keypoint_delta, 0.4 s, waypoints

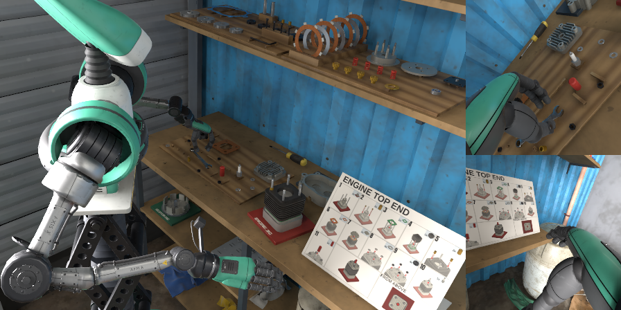R 98 872 824, 47 81 35, 88 -39 -27, 96, tips 15 -21 118, 21 115 119, 4 116 120, -12 116 116, -28 111 97. L -80 920 1550, 0 100 1, -92 0 -39, 26, tips 15 -26 124, 24 -67 125, 6 -67 125, -10 -40 66, -21 -39 59. Base. Camera 1038, 2 52 85, 100 -5 0

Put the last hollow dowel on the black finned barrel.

R500500500504498499496502501t500500500i500500500m500500499r500500500l500502499 L435550576502500503495501497t500500500i500500500m500500500r500500500l500500500 B500500500
